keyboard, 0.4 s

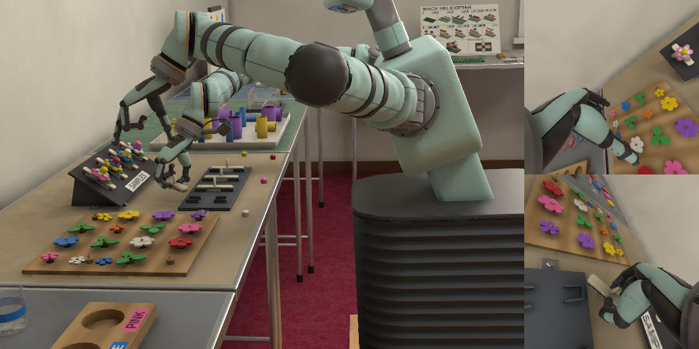R -208 420 1388, -1 100 0, -81 0 -58, 4, tips 14 27 90, 16 50 91, 6 37 53. L -223 261 1178, 0 100 0, 98 0 18, 61, tips 13 11 103, 13 -89 104, 5 -36 63. Base. Camera 453, -1 28 96, 100 4 0

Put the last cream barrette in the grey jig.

R> d37 f2 s15 q26 x4
